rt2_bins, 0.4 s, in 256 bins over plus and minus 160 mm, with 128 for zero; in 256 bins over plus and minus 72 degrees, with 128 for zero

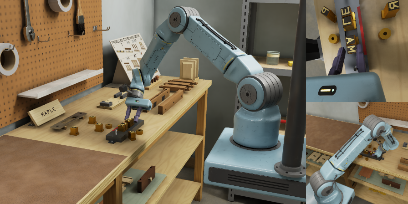R 571 -102 41, 1 69 -72, 100 0 1, 29. Base. Camera -49 1279 551, 33 -90 -28, -94 -35 1

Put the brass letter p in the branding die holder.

0 129 128 134 128 128 128 151 128 128 128
